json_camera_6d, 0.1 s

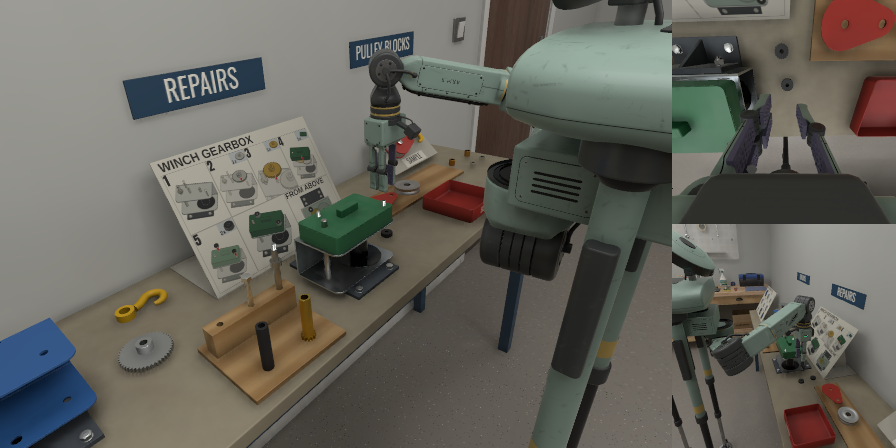R 113 -102 992, 5 88 47, 68 -38 62, 32. Base. Camera 536, -5 -88 -47
{"arm": {"position": [0.113, -0.102, 0.992], "rotation": [-0.727, -0.292, 0.621, 0.685, -0.378, 0.624], "gripper": 0.032}, "base": [0.000, 0.000, 0.000]}

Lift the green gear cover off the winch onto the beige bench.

{"arm": {"position": [0.092, -0.122, 0.952], "rotation": [-0.517, -0.374, 0.770, 0.854, -0.288, 0.434], "gripper": 0.032}, "base": [0.000, 0.000, 0.000]}
